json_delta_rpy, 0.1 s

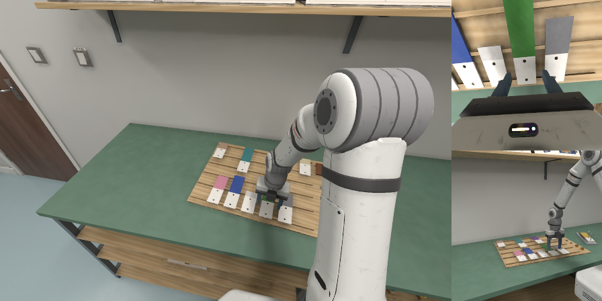R 468 89 56, 1 0 -100, -12 -99 0, 65. Base. Camera 7 167 698, 75 15 -65, 19 -98 0

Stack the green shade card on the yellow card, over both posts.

{}
